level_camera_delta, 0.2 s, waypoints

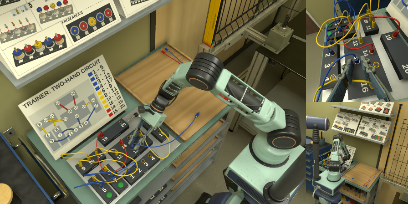R -65 1140 641, -50 71 -49, -71 -1 71, 23. Base. Camera 1208, 1 80 61, 100 -1 0

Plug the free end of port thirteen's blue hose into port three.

R529428528512502485500 B500500500
